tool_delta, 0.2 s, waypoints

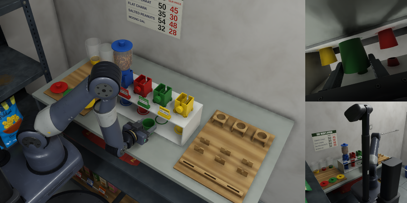R -13 982 878, 55 28 78, -82 0 58, 57. Base. Camera 1053, 0 69 72, 100 -1 0

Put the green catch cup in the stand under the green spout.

R495500519500500500494 B500500500
